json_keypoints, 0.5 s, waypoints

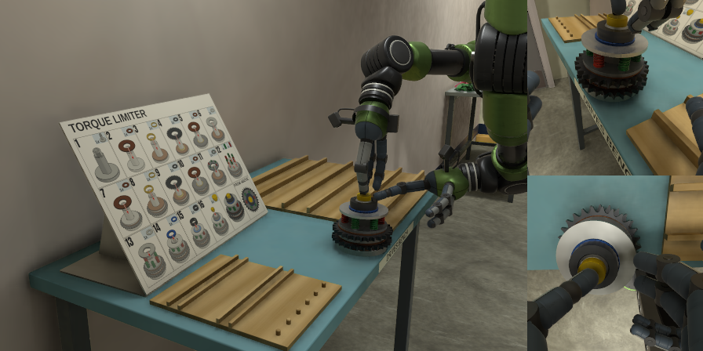R 300 197 117, 1 4 -100, 2 -100 -3, 30, tips 0 -23 144, 12 24 147, -12 24 147. L 241 128 63, 53 81 -25, 84 -55 0, 126, tips 0 73 146, 12 -72 147, -12 -73 146. Base. Camera 45 1079 392, 46 -85 -28, -88 -47 0
{"right": {"points": [298.6, 193.0, 237.2, 299.2, 222.2, 118.2, 300.5, 172.2, 116.4], "thumb": [0.0, -23.2, 143.7], "index": [11.5, 24.1, 146.7], "middle": [-11.5, 23.9, 147.0]}, "left": {"points": [177.7, 30.6, 93.1, 302.5, 87.4, 62.6, 180.4, 167.7, 62.6], "thumb": [0.0, 72.8, 145.5], "index": [11.5, -71.8, 146.7], "middle": [-11.5, -72.6, 146.2]}, "base": [0.0, 0.0, 0.000]}

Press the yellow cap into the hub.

{"right": {"points": [297.6, 192.7, 231.5, 297.3, 220.6, 111.4, 298.8, 164.6, 111.5], "thumb": [0.0, -29.1, 148.0], "index": [11.5, 24.5, 146.7], "middle": [-11.5, 24.0, 147.0]}, "left": {"points": [178.6, 30.7, 93.5, 303.3, 87.5, 62.7, 181.5, 167.6, 62.8], "thumb": [0.0, 73.6, 145.5], "middle": [-11.5, -72.5, 146.3]}, "base": [0.0, -0.1, 0.000]}
